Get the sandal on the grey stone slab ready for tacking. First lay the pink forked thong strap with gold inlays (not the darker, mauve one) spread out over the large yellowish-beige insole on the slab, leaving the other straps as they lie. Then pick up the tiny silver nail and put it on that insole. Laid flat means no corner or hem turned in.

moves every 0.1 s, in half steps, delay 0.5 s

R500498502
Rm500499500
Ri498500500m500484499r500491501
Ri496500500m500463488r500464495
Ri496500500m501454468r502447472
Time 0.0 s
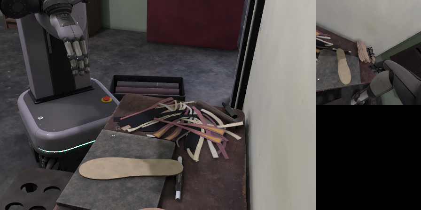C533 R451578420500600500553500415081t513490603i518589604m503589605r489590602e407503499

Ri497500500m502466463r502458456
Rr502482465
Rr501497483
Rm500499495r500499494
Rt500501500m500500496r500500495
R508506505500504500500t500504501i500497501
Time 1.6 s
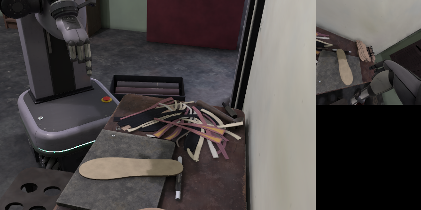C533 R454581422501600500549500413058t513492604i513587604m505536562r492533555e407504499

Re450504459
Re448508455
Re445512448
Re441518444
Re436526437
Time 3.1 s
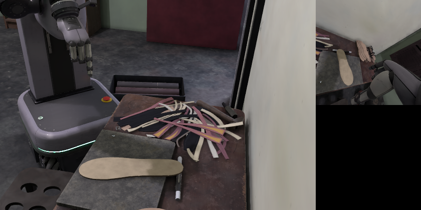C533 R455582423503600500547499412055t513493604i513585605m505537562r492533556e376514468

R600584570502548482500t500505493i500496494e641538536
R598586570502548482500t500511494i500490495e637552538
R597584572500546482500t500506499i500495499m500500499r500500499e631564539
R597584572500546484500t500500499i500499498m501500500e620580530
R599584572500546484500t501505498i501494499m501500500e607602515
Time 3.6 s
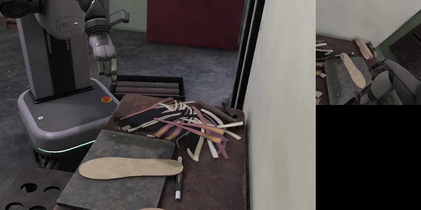C533 R472596434511599499522497403040t513503598i513575598m505537562r492533556e395513471

R596588570502548482500t501508498i502487499m500500501e595626499
R590596565502548482500t501509499m499500500r500500501e583644496
R575604556502542484500t501509500i501495500e567654494
R556612544i500498500e551654495
R535606528e529636493
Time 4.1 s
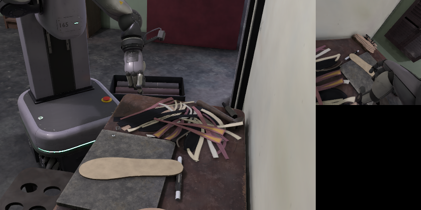C533 R494614448522597494487497401026t513512592i513565592m506537562r492533555e427527478

R517588514t499500498i501492497m500500499r500501498e515606493
R506560505t499497500i500499500m501500500r500501500e503570492
R500532502t500502499i500497499r500500499
Rt500502500i499503501m500500501r500500501
R500504502
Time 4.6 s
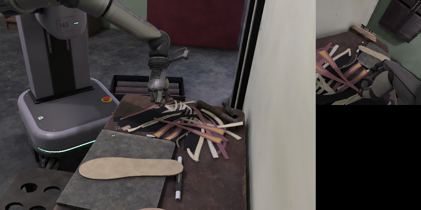C533 R508635458528595489463500407008t515525591i515554592m505536562r492533556e440556477

hold
hold
hold
R496508498
R494520495e497518492
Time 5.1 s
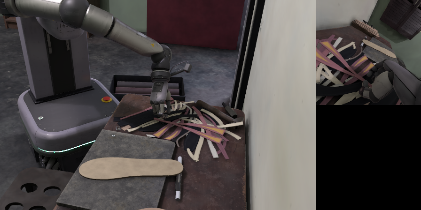C533 R509642459528595488462500407006t514526590i515552591m505536562r491534555e440565476

R493528493
R496528496e497534494
R498522498e496528496
R500518502e494528495
R500512502e496524496
R500508502e494518495
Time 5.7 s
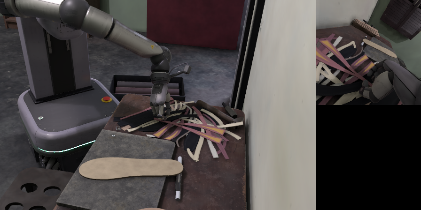C533 R508645458528595489462500407006t514526590i515553591m505536563r491534556e440567475

Re496516496
Rt500499501
hold
hold
hold
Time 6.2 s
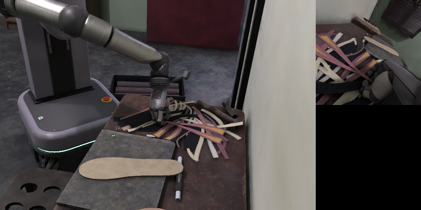C533 R508649458528595489463500407006t514526590i515553591m505536563r491534556e439572474

R500500500
Rt500503501i500496500
Rt500504500
Rt500504500i501495500
Rt500503500i501495500
Ri501495500
Rt499502500i500495500
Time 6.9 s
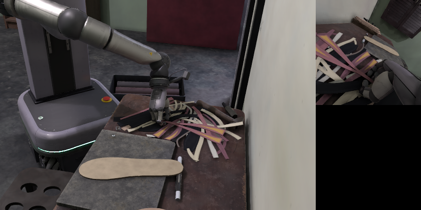C533 R508648458529595489463500407006t515526590i515552592m505536563r491534556e438573474

Rt499503500i500495499
Rt500504500i501494499
Rt500504500i501495498
Rt500499500i501495498
R500500502t500501499i501497498
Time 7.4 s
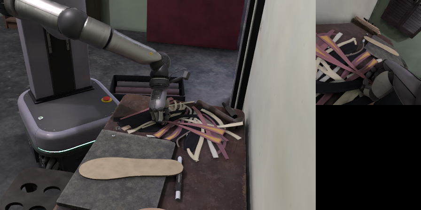C533 R508648458529595488462500407000t515529590i516546592m505536563r491534556e438573474

R500496502t500504498i501495496m500500498r500500497
R500490502m500500497
R502482500
R502474500m500500497r500500498e499492494
R502468500r500500498
R502468500m500500497r500500498
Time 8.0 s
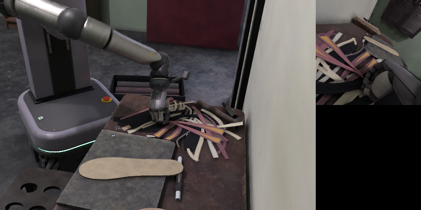C533 R508648458528595488462500407000t515531590i517543592m505536562r491534555e438573474

R502476498r500500498
R502486500m500500497r500500498
Rr500501498
Rm500501498
Rr500501499
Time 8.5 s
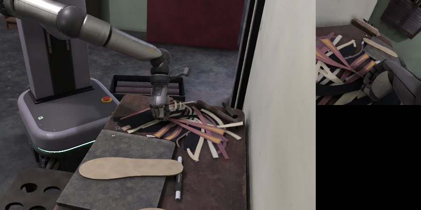C533 R509644458528595488463500407000t515532590i516543592m505536558r491534551e438571473

hold
R500496500
R500494500500496502500
R502490498499492506500
R504484498501484510500
R508476497500476516500
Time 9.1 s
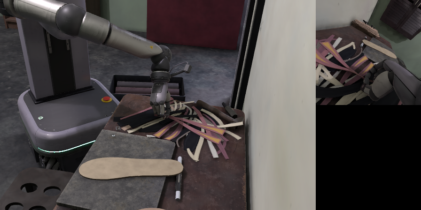C533 R509642458528595489462500407000t515532590i516543592m505537554r491535548e438570473

R513468495502466522500
R517460494503458528500
R521452492503450534500
R525444490500442538500
R529438489496436542500e505478513
R533436489494430542500
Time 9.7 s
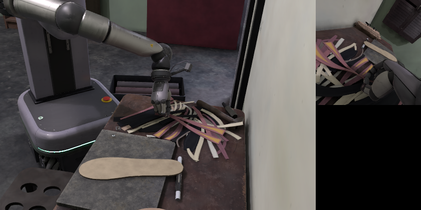C533 R509640457524597491471498404000t515532590i516543592m505537554r491535548e438567472

R535436487490428543500
R537436488488426541500
R540436486484424539500
R544436486480424536500
R546436484477422532500e510496517
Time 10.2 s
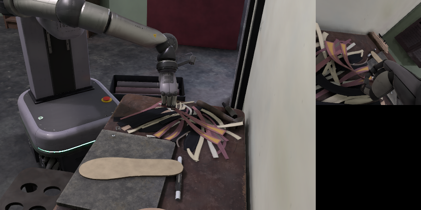C533 R513630455501600496508496400000t515532590i516543592m505537554r491535548e439563474

R548438485475426528500e507512511
R544444484476434522500e506522503
R542450486478440518500e504536500
R538452482476442518500e506536503
R539448474472438517500e500528500
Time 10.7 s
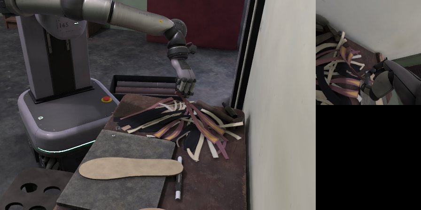C533 R520618452479596482556497417000t515532590i516543592m505537554r491535548e442560480

R534442459468436517500
R525438446467438513500
R513438433465444511500
R499442424465448507500
R485450412467456505500
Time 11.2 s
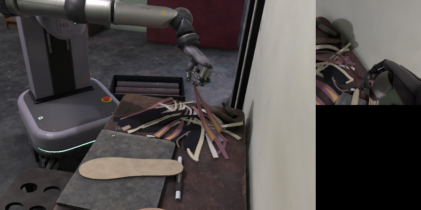C533 R528608449478589460585497447000t515532590i516543592m505537554r491535548e443564480

R468460398472466503500
R454472391476476502500
R447482388478482502500e436502433
R446492396480488500500e441508442
R449502405486492501500e450514455
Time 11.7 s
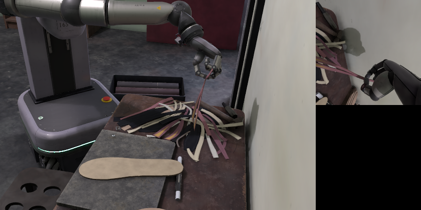C533 R533595436493574433599499489000t515532590i516543592m505537554r491535548e438563473

R456508419490496499500
R464510432494498499500
R473510449494500499500
R481508464
R486506479
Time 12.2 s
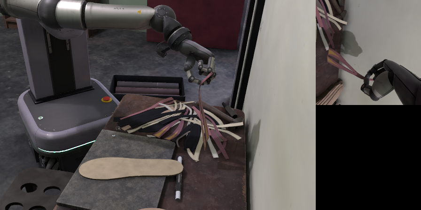C533 R525590414504562422600500504000t515532590i516543592m505537554r491535548e426562460

R493502489
hold
hold
hold
hold
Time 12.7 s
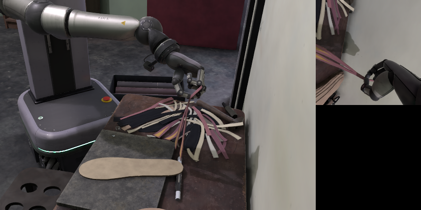C533 R519592403505559419600500506000t515532590i516543592m505537554r491535548e422564457

hold
hold
R502496504
hold
hold
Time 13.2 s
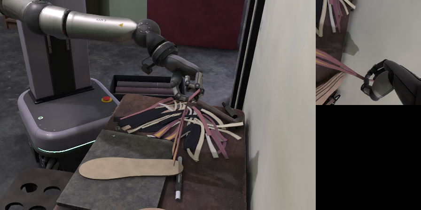C533 R518593401504559419600500505000t515532590i516543592m505537554r491535548e422564457

hold
hold
hold
hold
hold
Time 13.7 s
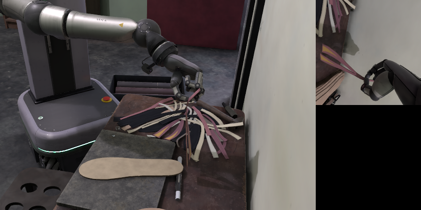C533 R518592401504559419600500505000t515532590i516543592m505537554r491535548e422564457

hold
hold
hold
hold
hold
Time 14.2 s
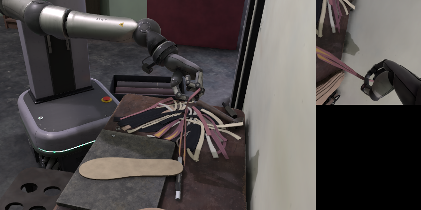C533 R518592402504559419600500505000t515532590i516543592m505537554r491535548e422564457

hold
hold
hold
hold
hold
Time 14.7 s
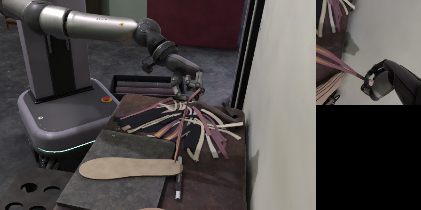C533 R518592402504559419600500505000t515532590i516543592m505537554r491535548e422564457

hold
hold
hold
hold
hold
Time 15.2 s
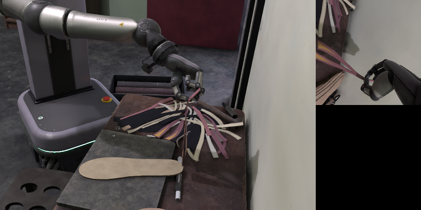C533 R518592402504559419600500505000t515532590i516543592m505537554r491535548e422564457

hold
hold
hold
hold
hold
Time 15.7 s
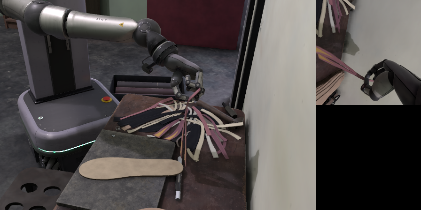C533 R518592402504559419600500505000t515532590i516543592m505537554r491535548e422564457

hold
hold
hold
hold
hold
